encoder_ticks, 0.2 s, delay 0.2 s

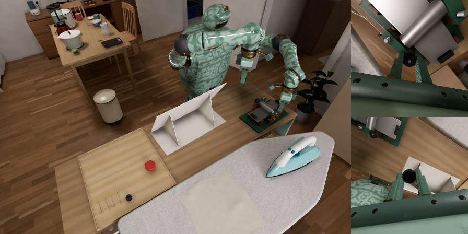R joints 148 20 -112 73 -92 123 -34, 522 -129 329, 0 0 -100, 64 -76 0, 26. L joints 118 10 -113 58 -95 98 -135, 630 97 106, 0 -1 -100, -55 84 0, 25. Torso joints 239. Base. Camera 1048 -766 889, -62 31 -72, 50 86 -6
3727,2277,774,2883,1007,3445,1656,26,3394,2167,759,2703,961,3167,516,25,239,0,0,2048

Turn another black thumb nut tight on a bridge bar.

3727,2277,775,2883,1007,3445,1656,1,3395,2166,757,2702,963,3169,453,0,239,0,0,2048
